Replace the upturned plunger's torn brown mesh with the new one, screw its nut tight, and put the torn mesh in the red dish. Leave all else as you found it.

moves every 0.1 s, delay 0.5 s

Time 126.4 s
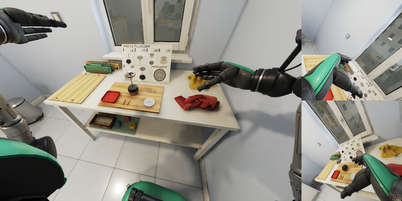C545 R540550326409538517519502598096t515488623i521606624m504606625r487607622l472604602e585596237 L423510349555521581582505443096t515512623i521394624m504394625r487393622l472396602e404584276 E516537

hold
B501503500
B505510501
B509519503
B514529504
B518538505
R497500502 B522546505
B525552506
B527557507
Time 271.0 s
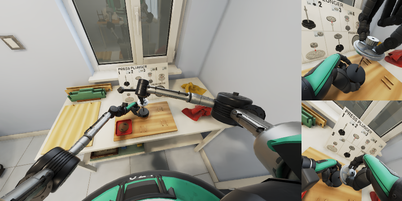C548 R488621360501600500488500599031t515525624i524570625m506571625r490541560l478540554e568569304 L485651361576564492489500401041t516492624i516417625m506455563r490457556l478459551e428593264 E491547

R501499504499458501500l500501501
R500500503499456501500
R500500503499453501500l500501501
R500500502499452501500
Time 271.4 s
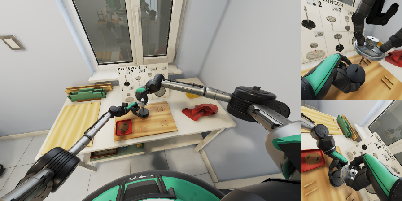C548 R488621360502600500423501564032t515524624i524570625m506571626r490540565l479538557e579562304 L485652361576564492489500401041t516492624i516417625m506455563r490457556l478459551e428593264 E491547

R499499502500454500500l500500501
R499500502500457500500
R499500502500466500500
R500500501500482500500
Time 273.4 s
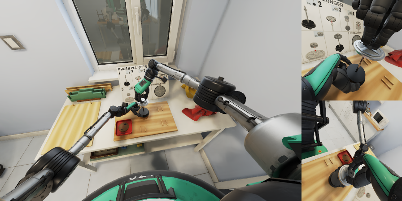C548 R489619361500600500419500441019t515529625i524563626m506564626r490540566l478539559e551558311 L485651361577564492489500401041t516492624i516417625m506455563r490457556l478459551e428593264 E491547

R501501500500547501500r500500497l500500498 L500506499
R501501499500545501500
R501501499500543501500r500501497l500500498
R501501500500544500500
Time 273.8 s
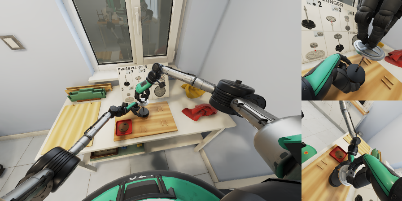C548 R489620361501600500401501483017t515531624i524562625m506563626r490540562l479539556e565560309 L485651361577564492489500401041t516491624i516417625m506455563r490457556l478459551e428593265 E491547

R500500500500546500500
R500500500500549500500r500501498l500501499
R499500501501554500500
R500500501501557499500
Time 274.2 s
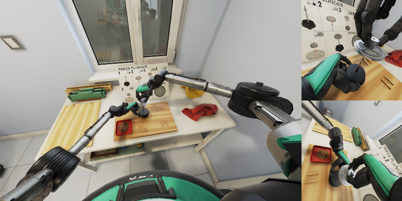C548 R489620361500600500412500548016t515531624i524562625m506564626r490540559l479539554e580559306 L485651361577564492489500401041t516492624i516417625m506455563r490457556l478459551e429593265 E491547

R500500501500558499500m499489495r500502499l500501499e454512505
R500500501500558499500
R500499502500559499500
R500499501500546499500e452502499
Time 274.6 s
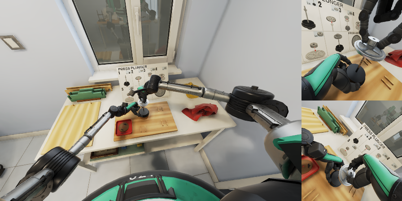C548 R489620360499600499461501592016t515531624i525562625m506563626r490541557l479540552e579562305 L485651361577564492489500401041t516492624i516417625m506455563r490457556l478459551e428593265 E491547

R500499500501523499500t501514496i498493498m500492497l500501500
Rt501515496m500491497
Rt501511497i499495498m500493498
Rt501513496i499493498m500492497
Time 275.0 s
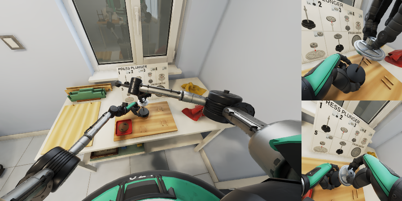C548 R488620361499600500543501590016t515531624i524562625m506562625r490543556l478541551e561568306 L485651361577564492489500401041t516492624i516417625m506455563r490457556l478459551e428593264 E491547

Rt500507498i499497499m500496498
R500500500499498500500t499500500i499500500m500500499
R500500500499496500500t500499500i500501500m500501500
R501500500500494500500t500499500i500501500m500501500
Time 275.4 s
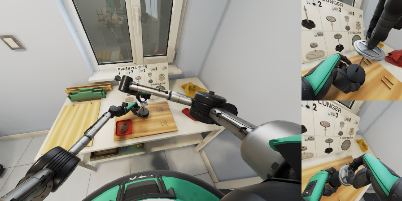C548 R488620361500600501569500573017t516530624i524562625m506562626r490543556l478542551e549569305 L485651361577564492489500401041t516492624i516417625m506455563r490457556l478459551e428593264 E491547

R501500500500482500500t500498500i500502500m500502500
R501500500500462500500t500497500i500502500m500503500
R501501500500448500500t500494500i500506500m500507500r500498504l501498502e551492501
R501501500500443500500t499496500m500505500r500499504l500499503
R501500500499442500500r500498507l501498506
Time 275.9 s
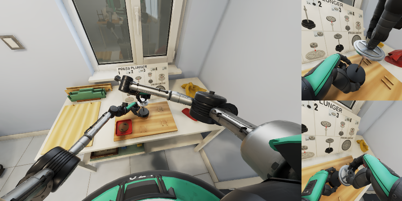C548 R488620360500600500567500574020t516529624i524564626m506564626r490543556l478542551e549569306 L485651361577564492489500401041t516492624i516417625m506455563r490457556l478459551e428593264 E491547

R501500500499442500500i500501500l500500504
R500500501500445501500r499500503l500500502e531481498
R500500501500451501500r500500502l500500502
R501499502499456501500m501500499r500500502
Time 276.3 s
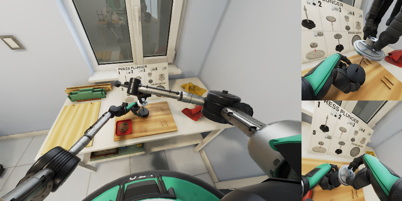C548 R488620361500600500525500597027t516525624i524567626m506567626r490542557l478542551e563568306 L485651361577564492489500401041t516492624i516417625m506455563r490457556l478459551e429593265 E491547

R501500502499458501500
R500499503499459501500r500500502l500500501
R500499503499458501500
R500500502499455501500
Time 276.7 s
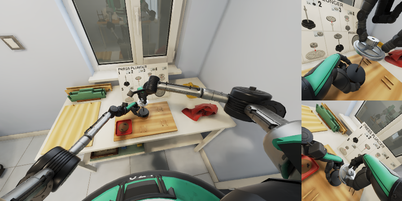C548 R489620360501600500446501584032t515523624i524571626m506570626r490541563l478540556e579562305 L485652361576564492489500401041t516492624i516417625m506455563r490457556l478459551e428593265 E491547

R499500502500452501500l501499501
R499500502500452501500
R499499502500455501500
R499500502500459500500
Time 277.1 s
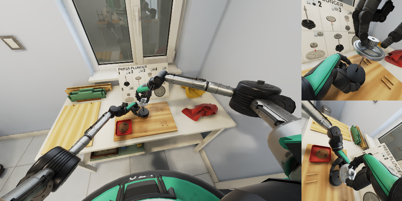C548 R489620361502600500407502537032t515523624i524571626m507570625r490541565l478540558e579558306 L485652361576564492489500401041t516492624i516417625m506455563r490457556l478459551e428593265 E491547

R499500501500474499500
R500499501
hold
hold
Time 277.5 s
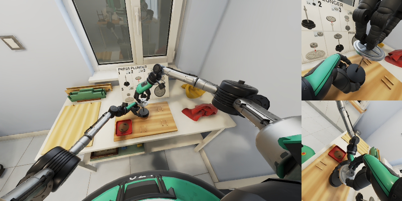C548 R489620361500600500404500471032t515523624i524571626m507570625r490541566l479539559e565560309 L485652361576564492489500401041t516492624i516417625m506455563r490457556l478459551e428593265 E491547

R500501501500500500500
hold
Rt500505500i500494499m500496500
R500501501500501500500
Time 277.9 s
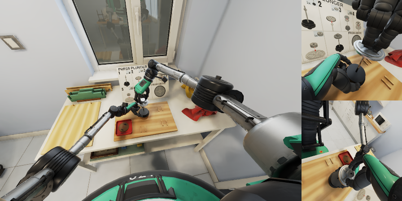C548 R489620361500600500422500437032t515523624i524571626m507570625r490541566l479539560e549557311 L486652361577564492489500401041t516492624i516417625m506455563r490457556l478459551e429593265 E491547

R500501501500502500500t500505500i500494500m500496500
R500501501500503500500t500504500i500496500m500496500
R500500501500503500500t500504500i500496500m500496500
Rt500499500i499495500m500495500
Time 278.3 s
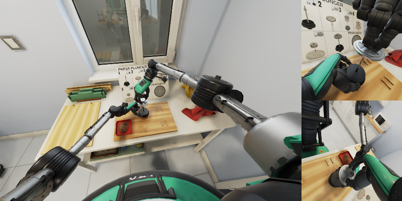C548 R489620361500600500422500437032t515523624i524571626m507570625r490541566l479539560e548557311 L485652361576564492489500401041t516492624i516417625m506455563r490457556l478459551e428593265 E491547

R501501501500502500500t500504499i499498500m500499500r500500499
R501501502500503500500t501511497i499496498m499496498r500500497l500500498
R501501502500513500500t502518494i499494497m499494496e520502501
R501501501500530500500t502516495i499492497m499492496r500500497l501500497
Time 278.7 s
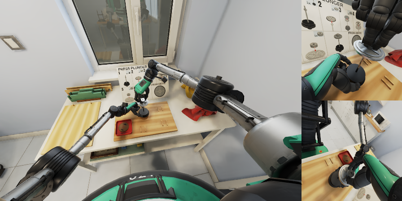C548 R488620361500600500421500439021t515529624i524564625m507566625r490541566l479539560e550557311 L485652361576564492489500401041t516492624i516417625m506455563r490457556l478459551e428593265 E491547

R501501500500543500500i498491498m500491497r500500497
R501500500500547501500t501514496r500500497l501501497e552501491
R501501500500547501500r500500497
R501501500500545500500r500500497l500500498
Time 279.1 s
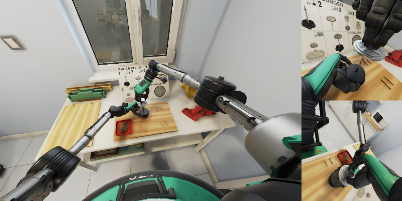C548 R489620361500600500418500442019t515530624i524563626m507565626r490541565l479539559e551558311 L485652361577564492489500401041t516492624i516417625m506455563r490457556l478459551e429593265 E491547

R501501500500543500500l500500498
R501501500500542501500r500501497l500500498
R501501500500542501500
R501501501500544500500
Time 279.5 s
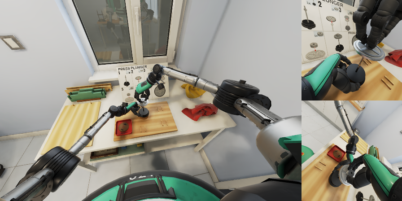C548 R488620361501600500400501492017t515532624i524562625m506565625r490540562l479539556e570559308 L485651361576564492489500401041t516492624i516417625m506455563r490457556l478459551e428593265 E491547

R500501501500546500500m499490496r499501499l500501499
R500501501501551499500
R500501502501556499500
R500500502500559499500r500501499l500501499
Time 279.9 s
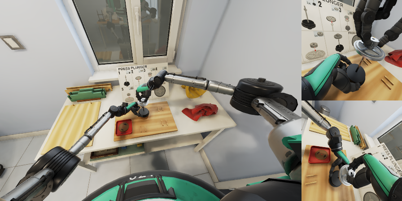C548 R489620361500600500415500552017t515532624i524562626m506565625r491541558l479540553e581556306 L485651361577564492489500401041t516492624i516417625m506455563r490457556l478459551e429593265 E491547

R501500502500559499500e449512504
R501500502500558499500
R501500501500551499500t500514496m500492497
R500500500500530498500t499513496i499493497m500493497
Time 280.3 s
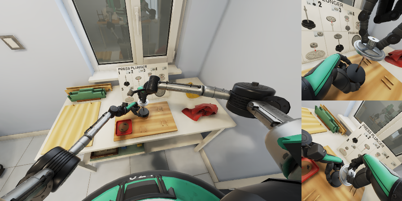C548 R488620360499600499465500594017t515532624i524562626m506565625r490542557l479541552e577561306 L485651361577564492489500401041t516492624i516417625m506455563r490457556l478459551e428593265 E491547

Rt499511497i499494498m500494498
R501500500500501499500t500512497
Rt500514496i499493498m500493497
Rt500509497i499495498m500495498
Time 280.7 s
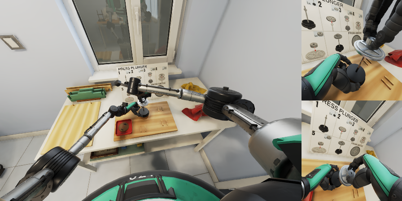C548 R488620361499600500547501588017t516531624i524562625m506564625r490543556l478542551e557566307 L485651361577564492489500401041t516492624i516417625m506455563r490457556l478459551e428593265 E491547

R501500501500498500500t500502500i500499500m500499500
R501500501500496500500t500499500i500501500m500501500
R501500500500494500500t500499500i500502500m500502500
R501501500499487500500t500499500i500502500m500502500e514496502
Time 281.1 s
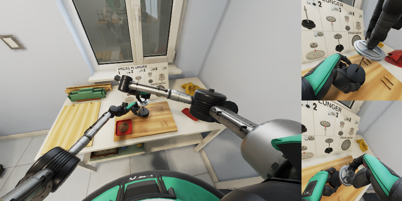C548 R488620361500600500569500573017t515531624i524562625m506564625r490543556l478542551e548567306 L485651361577564492489500401041t516492624i516417625m506455563r490457556l478459551e428593264 E491547

R501501500499468500500t500498500i499502500m500503500
R501500501500451500500t500495500i499506500m500505500r500499502l500499501
R502500500500443500500m500503500r500497503l501497503e554490499
R501500500499442500500m500502500r500498506l501498505
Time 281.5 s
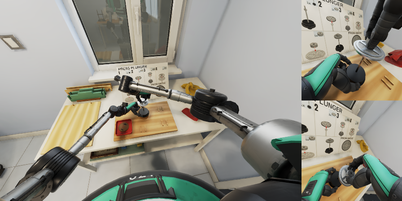C548 R488620361500600500567500574020t515529625i525563626m506565625r490543556l478542551e549567306 L485651361577564492489500401041t516492624i516417625m506455563r490457556l478459551e428593264 E491547

R500500500499442501500r500499504
R500501500499443501500r500500503l500500502e534484496
R500500500500449501500r500500502l500500502e523479500
R500499501500455502500r500500502
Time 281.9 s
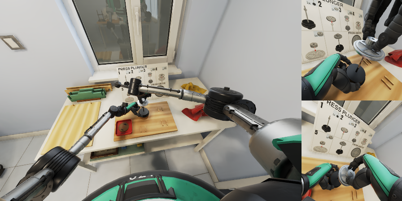C548 R488620361501600500522500598028t515525625i524568625m506569625r490542557l478541551e561566307 L485652361577564492489500401041t516492624i516417625m506455563r490457556l478459551e429593265 E491547

R501499502500459502500r500500502
R500499503500460501500r500500502l500500502
R500499503500460501500r500500502
R499499503499458501500r500500502
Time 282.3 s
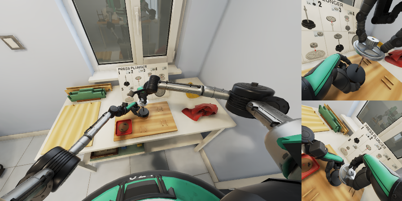C548 R489620361502600499444501583032t515523625i524570625m506570625r490540562l479539556e578560306 L485651361576564492489500401041t516492624i516417625m506455563r490457556l478459551e428593265 E491547

R500500502499454501500l501500501
R499500502500451501500
R499500502500454501500
R498499502500457500500
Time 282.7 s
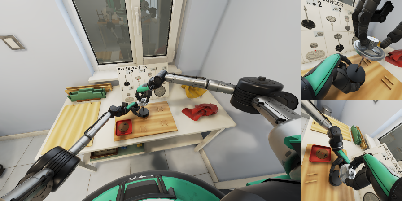C548 R489620361501600500407501537032t515523625i524570625m506570625r490540565l478539558e580555307 L485651361576564492489500401041t516492624i516417625m506455563r490457556l478459551e428593265 E491547

R499499501500466499500
R499500501500482499500
R501500501
hold
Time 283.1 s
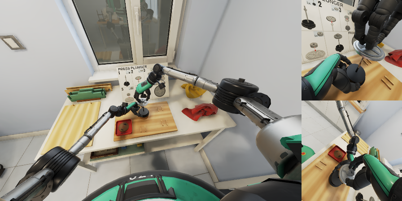C548 R489620361500600500404500471032t515523625i524570625m506570625r490540566l479539559e567558309 L485651361576564492489500401041t516492624i516417625m506455563r490457556l478459551e428593265 E491547

hold
R500501502500501500500t500506500i500495500m500495500
R500501502500502500500
R500500501500502500500i500495500m500495500
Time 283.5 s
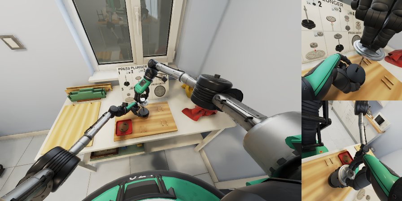C548 R488620361499600500422499437032t515523625i524570625m506570625r490540566l479539559e548556311 L486651361577564492489500401041t516492624i516417625m506455563r490457556l478459551e429593265 E491547

R500500501500502500500t500505500i500494500m500495500
R501500501500502500500t500504500i500494500m500494500
R501501501500503500500t500502500i500499500m500500499
R501501501500503500500t500506498i499496498m500497498r500500499
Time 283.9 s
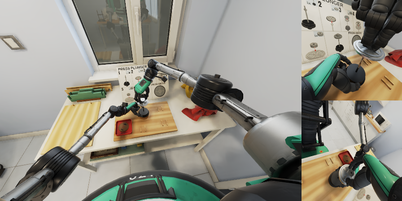C548 R488620361500600500422500438027t515526625i524568626m506568625r490540566l479539559e548556311 L485651361576564492489500401041t516492624i516417625m506455563r490457556l478459551e428593265 E491547

R501501501500506500500t501513496i499493498m500494497r500500497l500500498
R501501501500521500500t502517494i498490496m500490496e532503500
R501501501500537500500i499491497r500500497l501500497
R501500500500545500500i498490497r500500497
